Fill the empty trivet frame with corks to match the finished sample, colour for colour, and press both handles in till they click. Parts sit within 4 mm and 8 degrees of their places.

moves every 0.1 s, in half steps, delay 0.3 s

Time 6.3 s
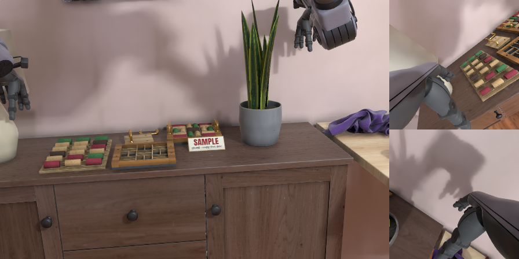C517 R600542636500600500490500600096t515488623i526605624m505606625r484606622l460602603e595519536 L377570549500600500509500400096t515512623i526395624m505394625r484394622l460398603e375477457

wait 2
Lr501511501l500502501
Lr504542494l505524507
Lr505563467l511553495
Lr503549448l512560467
Lr501521458l507537454
Lr500503480l501509467
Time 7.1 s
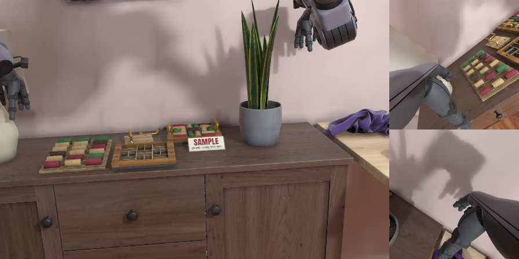C517 R600541636500600500490500600096t515488623i526605624m505606625r484606622l460602603e595519536 L377570549500600500509500400096t515512623i526395624m505394625r487425620l464414609e375477457

Lr500501493l499498485
Lr500500495l500499494
R511508491498502499500
R526520475495502493500
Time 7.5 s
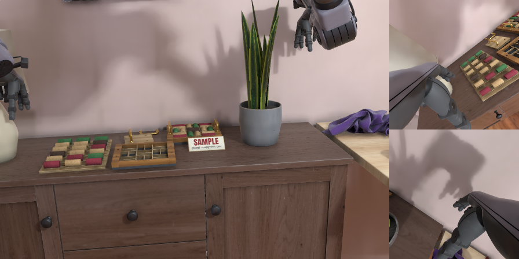C517 R600541636500600500490500600096t515488623i526605624m505606625r484606622l460602603e595519536 L377570549500600500509500400096t515512623i526395624m505394625r489460570l473463564e375477457

R547536453492504488500
R564548433490506484500
R571554418490508481500
R572554411488506480500
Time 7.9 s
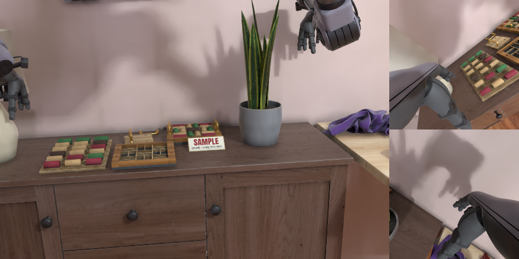C517 R606545631505600497492503600096t515488623i526605624m505606625r484606622l460602603e599520532 L377570549500600500509500400096t515512623i526395624m505394625r489460566l473463560e375477457

R565550406487504478500
R559548398487502478500
R539544392488498480500
R519544383490492481500
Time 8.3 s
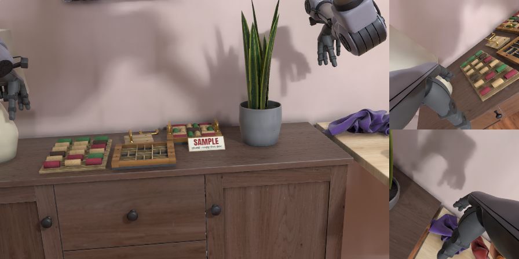C517 R621556613519598489498512599096t515488623i526605624m505606625r484606622l460602603e610520515 L377570549500600500509500400096t515512623i526395624m505394625r489460566l473463560e375477457

R488538386492490488500
R459534390494488498500
R430524403499490507500
R413514414504492514500
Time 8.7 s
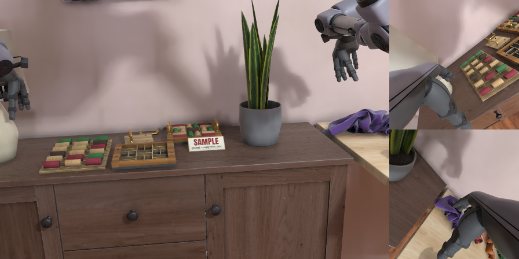C517 R627564593531594484496518598096t515488623i526605624m505606625r484606622l460602603e618517499 L377570549500600500509500400096t515512623i526395624m505394625r489460566l473463560e375477457

R395502426508494522500
R392490439511498527500
R392476451513502532500
R396464460516506531500
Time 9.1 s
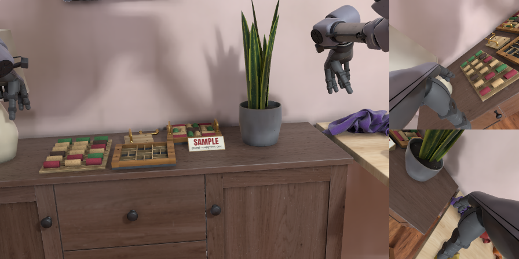C517 R612568573527595487489517598096t515488623i526605624m505606625r484606622l460602603e620513478 L377570549500600500509500400096t515512623i526395624m505394625r489460566l473463560e375477457

R414462472515506528500
R439470483512506523500
R467480493506504515500
hold
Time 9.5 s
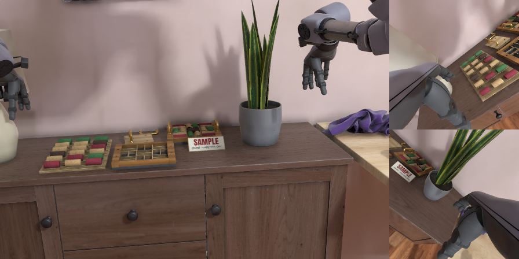C517 R588562562505600498488503599096t515488623i526605624m505606625r484606622l460602603e610515461 L377570549500600500509500400096t515512623i526395624m505394625r489460566l473463560e375477457

hold
R500500500500500500500
hold
hold
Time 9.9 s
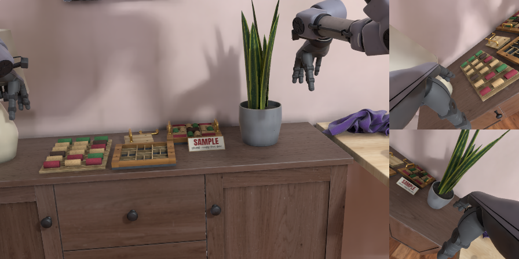C517 R583559561499600500490500600096t515488623i526605624m505606625r484606622l460602603e608515458 L377570549500600500509500400096t515512623i526395624m505394625r489460566l473463560e375477457

B502497501
B507489505
B514479511
B522468517
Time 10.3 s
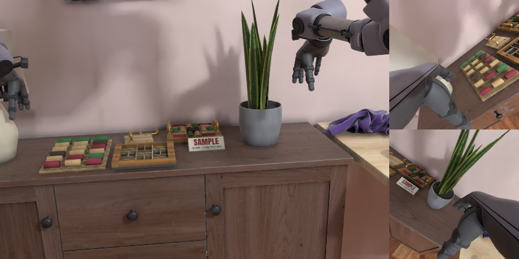C517 R583559561499600500490500600096t515488623i526605624m505606625r484606622l460602603e608515458 L377570549500600500509500400096t515512623i526395624m505394625r489460566l473463560e375477457

B529458521
R502500504 B533451524
B536448526
B539445528
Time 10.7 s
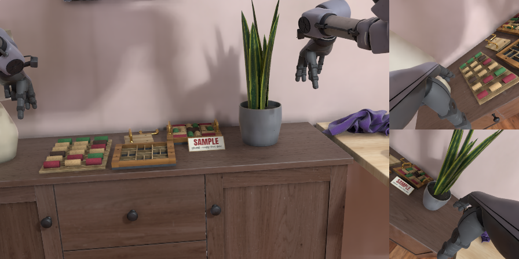C517 R589559571499600500487500599096t515488623i526605624m505606625r484606622l460602603e615515467 L383570552500600500513500401096t515512623i526395624m505394625r489460566l473463560e382477459

B538446527
B536448526
B533452524
B528459521
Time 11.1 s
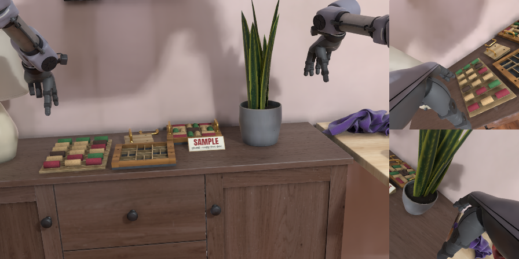C517 R604559598499600500478500598096t515488623i526605624m505606625r484606622l460602603e640516499 L400570561500600500521500402096t515512623i526395624m505394625r489460566l473463560e409477469

B522467517
B515477511
B509488506
hold
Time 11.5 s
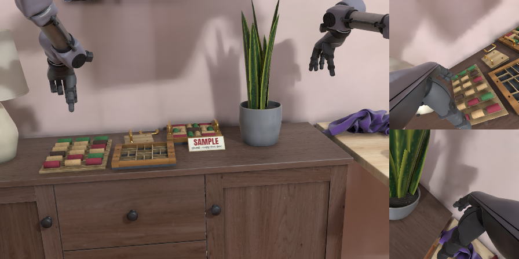C517 R612559616499600500473500596096t515488623i526605624m505606625r484606622l460602603e652515517 L411570568500600500527500404096t515512623i526395624m505394625r489460566l473463560e423477475

hold
hold
hold
hold
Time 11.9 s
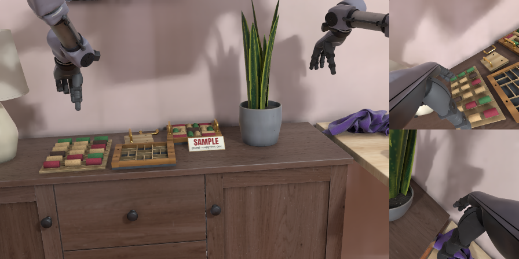C517 R614559621499600500471500596096t515488623i526605624m505606625r484606622l460602603e658515525 L413570570500600500528500404096t515512623i526395624m505394625r489460566l473463560e429477479

hold
R500502500 L500502500
R500512500e500512500 L500512500e500512500
R500528500e502528501 L500528500e499526502
R500544500e500542500 L500544500e504548498
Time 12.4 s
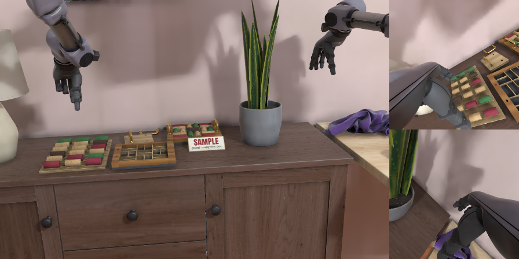C517 R614559621499600500471500596096t515488623i526605624m505606625r484606622l460602603e657515525 L413570569500600500528500404096t515512623i526395624m505394625r489460566l473463560e429477478

R500552500e494548498 L502552501e514568493
R500552500e491548495 L502554501e518572491
R500550500e494546498 L499550502e509560495
R500536500e506540502 L499538502e491528505
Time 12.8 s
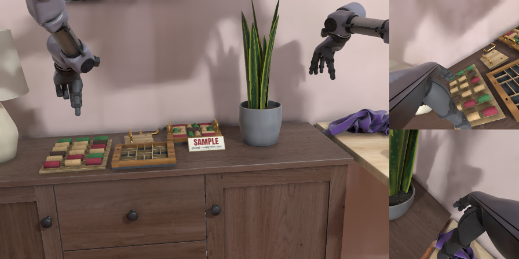C517 R614565621499600500471500596096t515488623i526605624m505606625r484606622l460602603e657521524 L413576569500600500528500404096t515512623i526395624m505394625r489460566l473463560e430483478

R500518500e513526506 L499518502e477496512
hold
hold
hold
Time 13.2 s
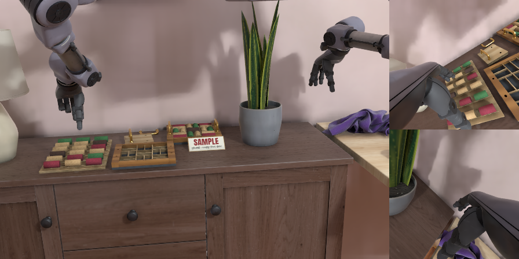C517 R614575621499600500471500596096t515488623i526605624m505606625r484606622l460602603e656530524 L413586569500600500528500404096t515512623i526395624m505394625r489460566l473463560e431494477

hold
L499504507501498506500t500499500i500501500m500501500
L503510515501496508500t500496501i500504501m500504500
L512514520501496508500t500493501i499507501m500508500
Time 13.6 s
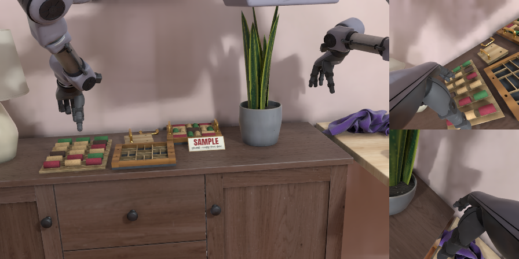C517 R614575621499600500471500596096t515488623i526605624m505606625r484606622l460602603e657531525 L413586570500600500528500404096t515512623i526395624m505394625r489460566l473463560e429493479

L510514522499496510500t500491501i499509501m500510500
L507518526498496509500t500490500i499510500m500511500
L508522530496498507500t500489500i499510500m500511500
L510526532498498506500t500489500i499510500m500511500
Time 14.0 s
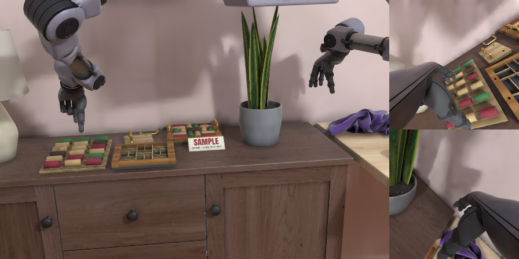C517 R614575621499600500471500596096t515488623i526605624m505606625r484606622l460602603e657531525 L414588572495600500531502405091t515507624i525401626m505400625r489460566l473463560e439509476

L508528530498498506500t500489500i499510500m500510500
L507530532497500503500t500489500i499510500m500510500
L507530532497504500500t500489500i499510500m500511500
L507528532498506499500t500498500i500501500m500502500
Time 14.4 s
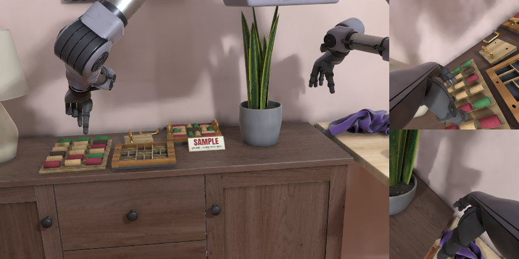C517 R614575621499600500471500596096t515488623i526605624m505606625r484606622l460602603e657531525 L415592578490600498532501405067t515495624i524413626m505412625r489460566l473463560e448522479

L506528531498506496500t501486498i499507499m500507498r500499498l500500498
L507528532499508494500t499500500i500504500m500502500r500499500l500500499
L506526531499510494500t500498500m500504500
L507526529499512494500t500496499i500503499m500502500
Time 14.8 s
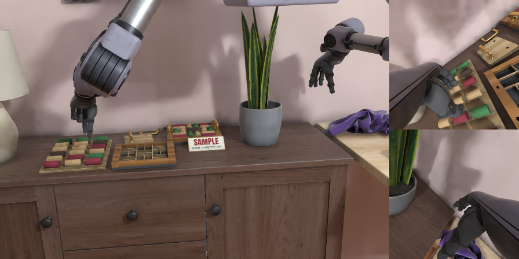C517 R614575621499600500471500596096t515488623i526605624m505606625r484606622l460602603e657531525 L417598584490599497530500405044t515483624i523423626m505424625r489460566l473463560e457534488

L505524528502514494500t501481496i499509498m500508498r500500497l500499498
L505524528504514493500t500501501i500500499m500500501r500501500l500500501
L504522524504514493500i500497501m500498501l500500501
L505516519502510494500t499510502
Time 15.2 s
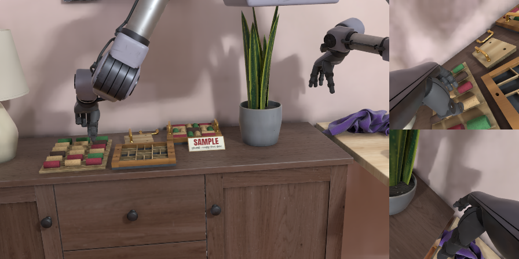C517 R614575621499600500471500596096t515488623i526605624m505606625r484606622l460602603e657531525 L418604591494600497522498403032t515476623i523429625m505428625r489459566l473463559e460540498

L503512515501508496500
L503510513503506497500t500501500
L503510513501506498500
hold
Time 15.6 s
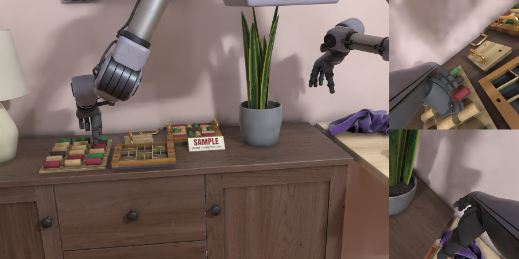C517 R614575621499600500471500596096t515488623i526605624m505606625r484606622l460602603e657531525 L419608596498600499514499401035t515478625i523428625m505428625r489460566l473462559e460541503

hold
hold
hold
hold
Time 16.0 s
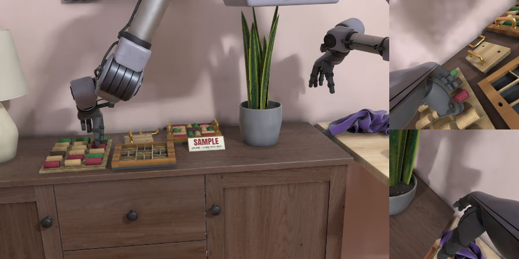C517 R614575621499600500471500596096t515488623i526605624m505606625r484606622l460602603e657531525 L420610598500600500510500401036t515479625i523428625m505428625r489460566l473462559e460541506

hold
L497516500t500496500i500504500m500503500
L497530500501502498500t500494500i499505500m500505500
L499528502i499506500m500505500
L499514502500500500500t500495500i499506500m500505500
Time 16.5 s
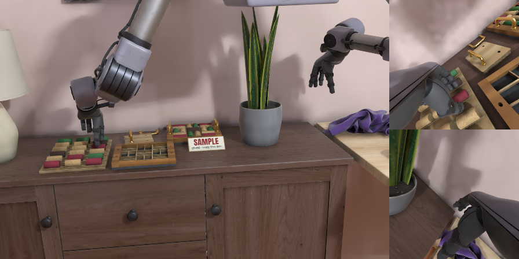C517 R614575621499600500471500596096t515488623i526605624m505606625r484606622l460602603e658531525 L420610598500600500510500401036t515479625i523428625m505428625r489460566l473462559e460541506

Lt500495500i499506500m500504501
Lt500495500i499506500m500504501
Lt500500499i500502500m500505500
Lt500496499i500503499m500501499
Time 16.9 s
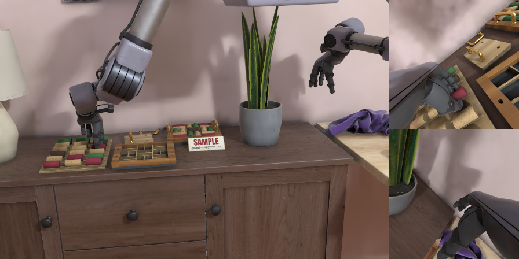C517 R614575621499600500471500596096t515488623i526605624m505606625r484606622l460602603e657531525 L419615598500600500510500400021t515472625i522436626m505436625r489460566l473462559e461542508

Lt501491497i500504498m500502498r500499498l500500498
Lt501486497i500506498m500503498r500500497
Lm500504498r500500497l500500497
Lt501489497m500505498r500500497
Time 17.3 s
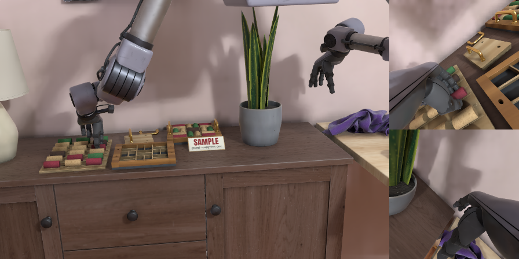C517 R614575621499600500471500596096t515488623i526605624m505606625r484606622l460602603e657531525 L419615598500600500510500400019t515472624i522438626m505438626r489460566l473462559e461542509

L500498500r500500497l500500498
L501492498r500500497l500500498
L501476498
L507458498501500498500r500499497l500499498
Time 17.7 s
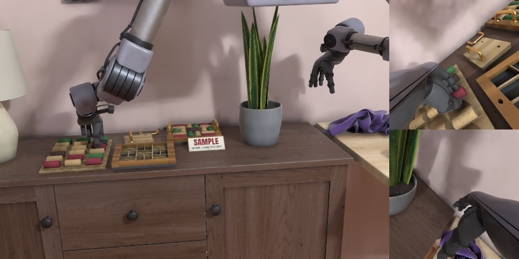C517 R614575621499600500471500596096t515488623i526605624m505606625r484606622l460602603e658531525 L419615598500600500510500400017t515470624i522438626m505437625r489460562l473462556e461542509

L529444496507500495500
L556444489514500493500r500499498l500499498
L578462485519500490500
L587484484520500488500t502489497r500499499l500499498
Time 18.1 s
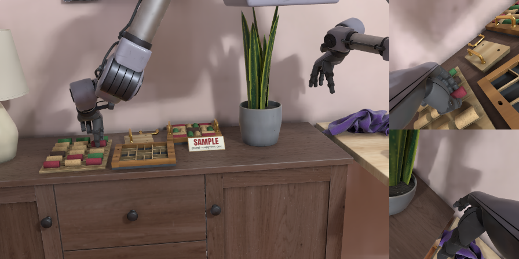C517 R614575621499600500471500596096t515488623i526605624m505606625r484606622l460602603e658531525 L420610598500600500510500400017t515470624i522438626m505437625r489460559l473462554e459541506

L590504486520500488500
L581520487516500490500
L555532491511500493500
L524532496
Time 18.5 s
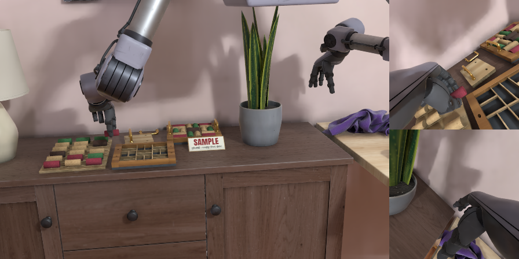C517 R614575621499600500471500596096t515488623i526605624m505606625r484606622l460602603e658531525 L434602596506599512510511401017t515470624i522438626m505437625r488458557l472461552e463540493

L506520499
hold
hold
hold
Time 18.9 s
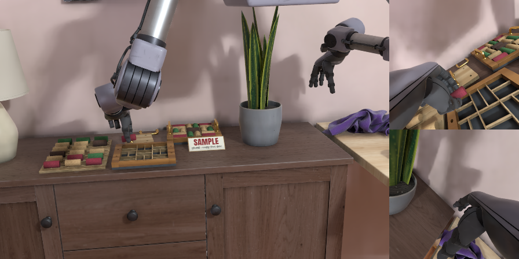C517 R614575621499600500471500596096t515488623i526605624m505606625r484606622l460602603e657531525 L446607595510597520511519402017t515470624i522438626m505438625r488458557l472460551e473542490

L499510502501502498500
L497520503
L497520503500502500500
L500512500
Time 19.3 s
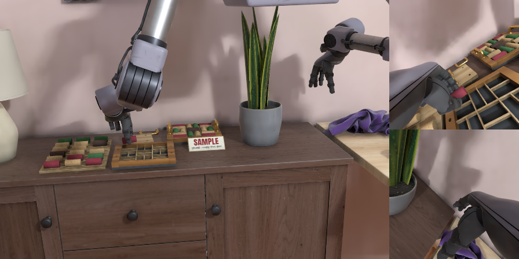C517 R614575621499600500471500596096t515488623i526605624m505606625r484606622l460602603e657531525 L446608595510597520511519402017t515470624i522438626m505438625r488458557l472460551e473543490

hold
hold
L500500500
hold
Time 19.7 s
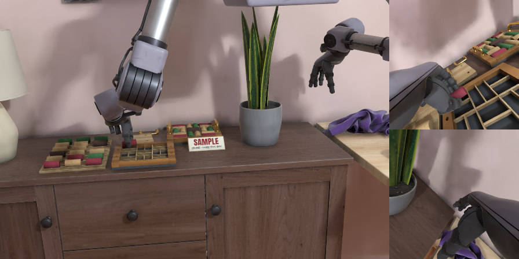C517 R614575621499600500471500596096t515488623i526605624m505606625r484606622l460602603e657531525 L446612595511597520510519402017t515470624i522438626m505438625r488458557l472460551e473543491

Lt500492498i500505498m500504498r500499499
L496500502500504503500t500497500i500502500m500501500r500499500
L493500502501506506500t500501500i500499500m500499500r500501500
L494502501501504511500r500501501
L500504500500502516500i500499500m500499500
L506504499498500514500t500501500i500499500m500499500
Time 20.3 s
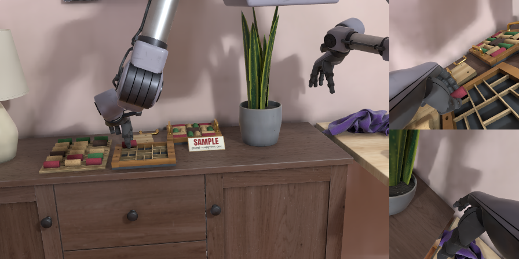C517 R614575621499600500471500596096t515488623i526605624m505606625r484606622l460602603e658531525 L446612595510597520509519402018t515471624i522438625m505438625r488457556l472460551e473543492

L504502501498500512500t500503500i500497500m500496500
L503502500499500507500t500507500i501493500m500492500r500501502l500501502
L500496500t500507500i501492500m500490500r500501505l500501504
L494476498499500502500t500504500i501493500m500495500r500501505l501502505
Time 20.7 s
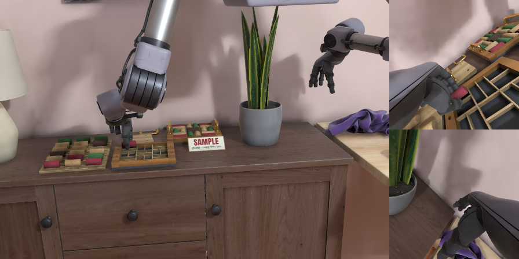C517 R614575621499600500471500596096t515488623i526605624m505606625r484606622l460602603e657531525 L445612595501598519505519402021t515472624i522435626m505436625r488458557l472460551e477545492

L481458495496500502500i500498499r500501506l500501505
L451460487488498498500l500501504
L420476480481496497500i500501500r500500503l500500503
L404498477478494498500
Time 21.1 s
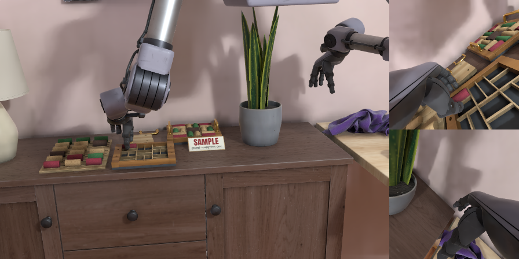C517 R614575621499600500471500596096t515488623i526605624m505606625r484606622l460602603e658531525 L445609595498598518504519402037t515479624i523427626m505427625r489459562l473462556e475543490

L408518475478494498500r500500501
L431528479486496498500
L453524487492498501500
L477516494
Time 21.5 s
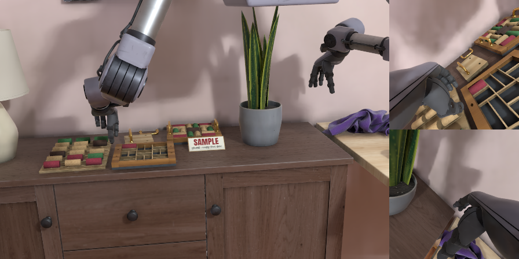C517 R614575621498600500471500596096t515488623i526605624m505606625r484606622l460602603e658531525 L431605591499600508507508401036t515479624i523428625m505427625r489460566l473463559e463538491

L494506498497500500500
hold
L500500500
L500504500t500498500i500502500m500501500
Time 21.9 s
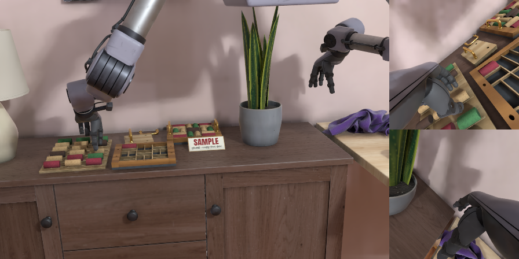C517 R614575621499600500471500596096t515488623i526605624m505606625r484606622l460602603e658531525 L420610587500600501509501400036t515479624i523428625m505427625r489460566l473462559e457537494

L500516500500498500500t500495500i500505500m500504500
L501528498500496500500t500495500i500505500m500504500
L501526498t500496500i500505500m500504500
L501514498t500496500i500505500m500504500
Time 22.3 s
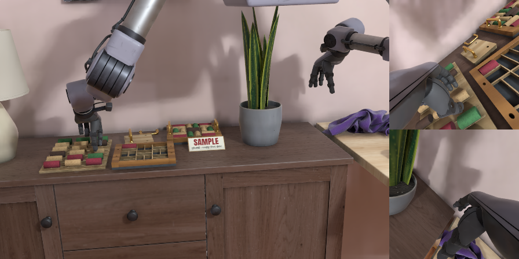C517 R614575621499600500471500596096t515488623i526605624m505606625r484606622l460602603e657531525 L421610587500600500509500400036t515478624i523428625m505428625r489460566l473462559e457537495

L500504500t500496500i499505500m500504500
Lt500496500i499505500m500504500
Lt500499500m500504500
Lt500501500i500501500m500504501
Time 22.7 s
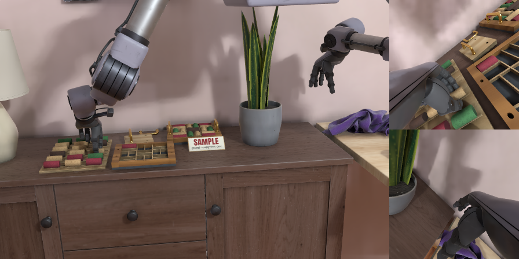C517 R614575621499600500471500596096t515488623i526605624m505606625r484606622l460602603e657531525 L421615587500600500510500401024t515473624i522435625m505433625r489460566l473462559e459539496

Lm500505500
Lt500494499i500504499m500500499
Lt501489497i499506498m500501498r500500498l500500498
Lt501486497i499508498m500503498r500500497
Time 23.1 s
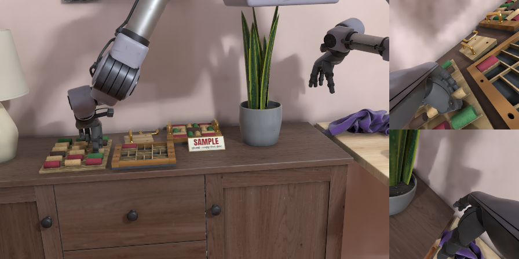C517 R614575621499600500471500596096t515488623i526605624m505606625r484606622l460602603e657531525 L421615587500600500510500401020t515472625i522437626m505438626r489460566l473462559e459539497

L500498500m500505498r500500497l500500497
L500492500r500500497
L503474500r500500497l500500498
L508456499503500500500r500500497l500500498
